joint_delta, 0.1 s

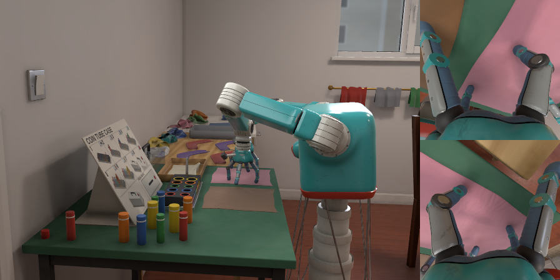R joints 78 63 -73 122 87 -84 -99, 395 -214 14, 0 0 -100, -100 8 0, 100, tips 0 -56 123, 95 0 110, 0 57 123, -96 0 109. L joints 114 21 -101 100 -74 61 90, 366 -25 14, -1 0 -100, 100 -7 -1, 99, tips 0 56 123, 96 0 109, 0 -56 123, -97 0 108. Torso joints 312. Base. Camera 84 1556 481, 25 -95 -19, -97 -26 1

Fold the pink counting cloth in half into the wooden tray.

R498500499500497502500501t500500500i503500497m500499501r500500500 L498498498498498499500500t500500500i502500499m500500500r501500501 B500500500
